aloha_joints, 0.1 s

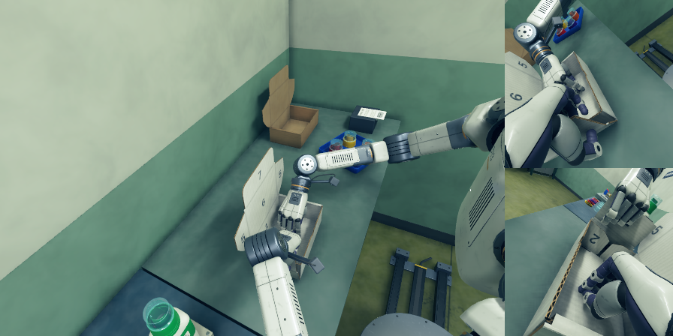R joints 39 27 -53 81 93 -65 -64, 500 -26 794, -7 25 -97, -5 97 25, 0, tips 15 45 119, 23 48 125, 4 46 121, -12 51 122, -27 53 110. L joints 43 45 -53 108 81 -70 -38, 457 124 867, 0 3 -100, -7 100 3, 15, tips 17 -26 106, 17 -68 107, 6 -43 74, -10 -40 66, -21 -39 59. Torso joints 702. Base. Camera 283 508 1564, 43 -64 -64, -87 -49 -9
[0.746, 0.788, -0.930, 1.889, 1.413, -1.227, -0.667, 0.15, 0.017, -0.026, 0.106, 0.017, -0.068, 0.107, 0.006, -0.043, 0.074, -0.010, -0.040, 0.066, -0.021, -0.039, 0.059, 0.687, 0.467, -0.917, 1.407, 1.617, -1.133, -1.125, 0.00, 0.015, 0.045, 0.119, 0.023, 0.048, 0.125, 0.004, 0.046, 0.121, -0.012, 0.051, 0.122, -0.027, 0.053, 0.110, 0.702, 0.000, 0.000, 0.000]

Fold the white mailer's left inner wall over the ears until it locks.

[0.850, 0.678, -1.023, 1.871, 1.279, -1.368, -0.514, 0.12, 0.017, -0.028, 0.105, 0.017, -0.068, 0.107, 0.006, -0.043, 0.075, -0.010, -0.040, 0.067, -0.021, -0.038, 0.060, 0.683, 0.460, -0.922, 1.378, 1.620, -1.139, -1.138, 0.00, 0.020, 0.076, 0.100, 0.019, 0.028, 0.114, 0.005, 0.040, 0.119, -0.012, 0.052, 0.122, -0.028, 0.053, 0.109, 0.702, 0.000, 0.000, 0.000]
